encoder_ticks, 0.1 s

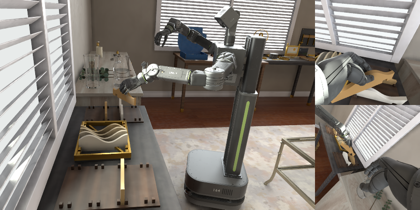R joints 110 47 -81 107 101 -55 11, 498 -55 1124, 16 23 -96, 55 79 28, 26, tips 13 20 104, 18 59 105, 3 59 105, -11 59 102, -23 60 92. L joints 65 78 -67 96 53 -38 98, 611 437 940, 56 -46 -69, -65 -76 -2, 7, tips 13 -28 105, 18 -48 105, 3 -47 105, -11 -47 102, -23 -46 91. Torso joints 617. Base. Camera 247 1631 1331, 14 -92 -36, -98 -17 6
3297,2581,1128,3269,3201,1417,2177,26,13,20,104,18,59,105,3,59,105,-11,59,102,-23,60,92,2788,2938,1285,3136,2652,1617,3162,7,13,-28,105,18,-48,105,3,-47,105,-11,-47,102,-23,-46,91,617,0,0,2048

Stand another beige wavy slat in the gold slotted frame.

3297,2581,1128,3269,3201,1417,2176,26,12,19,105,18,59,105,3,59,106,-11,59,102,-23,60,92,2783,2911,1301,3115,2512,1513,3326,0,12,-43,100,17,-39,101,4,-41,102,-10,-45,102,-23,-46,91,617,0,0,2048
